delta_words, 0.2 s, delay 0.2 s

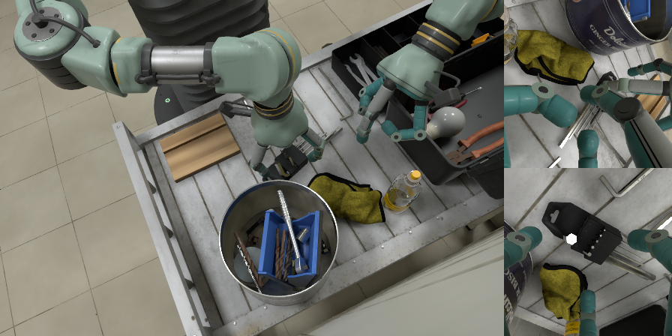R -2 575 308, 9 100 -1, 74 -7 67, 86, tips 0 -56 147, 43 25 147, -42 24 146. L 127 506 293, -54 69 -49, -61 -72 -33, 9, tips 0 0 147, 16 -10 108, -16 -10 108. Base. Camera 643, -11 90 43, 99 12 0

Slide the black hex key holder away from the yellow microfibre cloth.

R down 13 tipaway 0 close 13t500507500i491494499m508496499 L up 1 tipaway 31 ccw 39 tipleft 28 open 1t500500501i500499500m500500500 B500500500
